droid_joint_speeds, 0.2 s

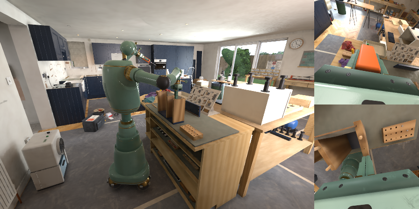R joints 68 73 -61 120 127 -120 87, 374 -352 1121, 1 0 -100, -2 -100 0, 0. L joints 26 87 23 110 109 -92 46, 442 494 1439, 88 2 -48, 1 -100 -2, 42. Torso joints 447. Base. Camera -253 -1272 1431, 41 85 -32, 90 -44 -1

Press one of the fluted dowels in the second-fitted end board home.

[-0.02, 0.00, 0.00, 0.01, -0.03, 0.02, 0.00, 0.95, 0.00, -0.01, 0.00, 0.00, 0.00, -0.01, 0.00, 0.71, 0.000, 0.000, 0.000, 0.00]
